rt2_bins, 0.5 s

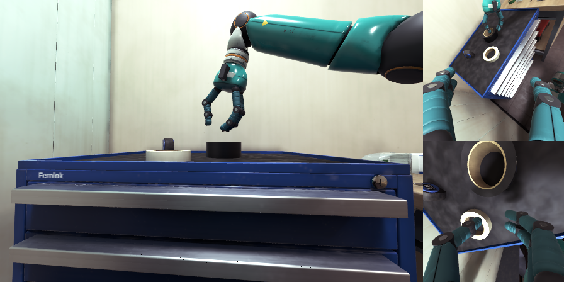R 564 21 99, 14 30 -95, -45 -83 -33, 39, tips 0 -29 145, 12 28 147, -12 28 147. L 291 283 264, 64 -41 -65, -75 -50 -43, 126, tips 0 75 145, 12 -74 147, -12 -74 147. Camera 186 7 39, 100 8 3, 8 -100 0

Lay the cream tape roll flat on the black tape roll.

0 115 146 130 100 92 182 175 128 128 128 128 128 128 128 128 128 128 128 128 128 128 128 0 128 128 128 128 128 128 128 128 128
